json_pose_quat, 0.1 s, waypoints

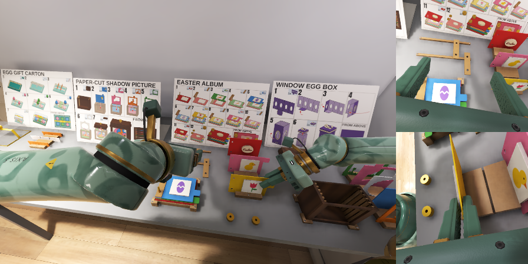R 353 -336 72, 25 67 -70, 86 -49 -17, 6. L 440 -92 234, 62 -48 -62, -61 -79 0, 87. Base. Head -22 39. Camera 177 -33 509, 72 -29 -63, -38 -93 0
{"right": {"position": [0.353, -0.336, 0.072], "rotation": [0.260, -0.812, -0.435, -0.292], "gripper": 0.006}, "left": {"position": [0.440, -0.092, 0.234], "rotation": [0.141, 0.853, -0.289, 0.411], "gripper": 0.087}, "base": [0.000, 0.000, 0.000], "head": [-0.388, 0.680]}

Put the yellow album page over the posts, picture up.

{"right": {"position": [0.353, -0.335, 0.072], "rotation": [0.259, -0.810, -0.436, -0.294], "gripper": 0.000}, "left": {"position": [0.435, -0.156, 0.217], "rotation": [0.166, 0.828, -0.312, 0.435], "gripper": 0.090}, "head": [-0.374, 0.677]}
